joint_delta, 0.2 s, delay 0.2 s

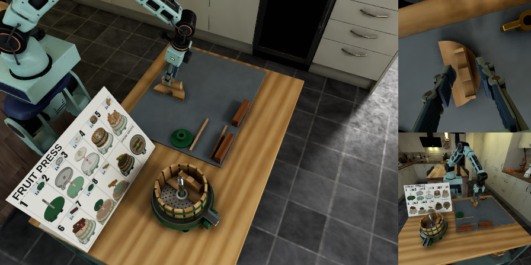R joints -32 48 -6 84 12 64 20, 457 263 962, -28 -3 -96, -2 100 -2, 40. Torso joints 448. Base. Camera 948 -500 1867, -25 51 -82, 90 43 0

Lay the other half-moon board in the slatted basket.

R500501500502500496499460 B500500500
